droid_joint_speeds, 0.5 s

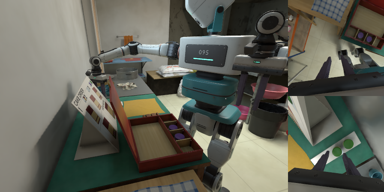R joints 106 76 -121 69 100 -77 -28, 422 -606 859, -1 1 -100, 31 -95 -1, 57. L joints 99 66 -69 139 -65 105 -102, 270 240 1029, 0 0 -100, 0 -100 0, 40. Torso joints 344. Base. Camera 854 331 1260, -63 -68 -38, -73 69 -2

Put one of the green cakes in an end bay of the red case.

[-0.07, -0.01, 0.00, -0.03, 0.03, 0.07, -0.03, 0.56, 0.00, -0.01, 0.00, 0.00, 0.00, 0.00, 0.00, 0.69, 0.000, 0.000, 0.000, 0.000]
